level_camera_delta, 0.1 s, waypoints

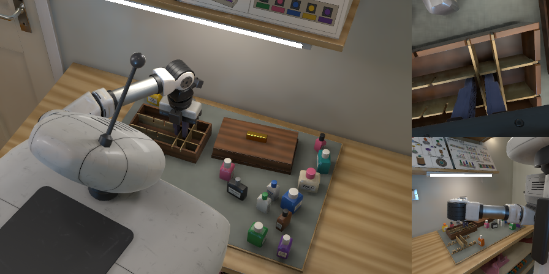R -59 1251 1133, 0 100 0, 93 0 -37, 14. Base. Camera 1303, 1 75 66, 100 -1 0

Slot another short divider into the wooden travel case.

R492474495501499500500 B500500500
